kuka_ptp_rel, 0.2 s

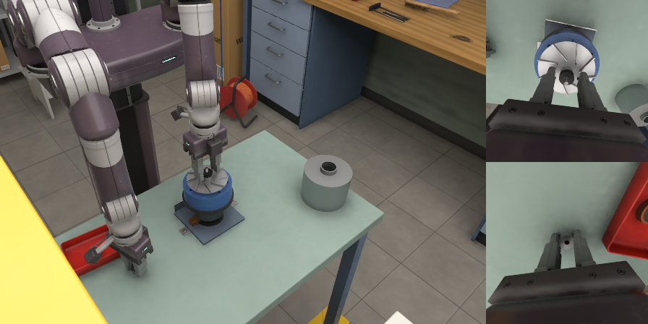R joints 7 70 27 78 4 6 -118, 419 -229 14, -1 1 -100, -96 -30 1, 25. L joints -28 34 40 87 0 19 29, 390 11 174, 0 0 -100, 0 100 0, 40. Torso joints 879. Base. Camera 1041 -425 886, -57 49 -66, 64 77 2

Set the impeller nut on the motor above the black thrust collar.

R: PTP_REL {A1 -0.06, A2 -0.61, A3 0.11, A4 0.45, A5 -0.03, A6 0.08, A7 -0.41}
R: GRIP(0.5)
L: PTP_REL {A1 0.08, A2 -0.34, A3 -0.03, A4 0.23, A5 0.00, A6 0.13, A7 -0.07}
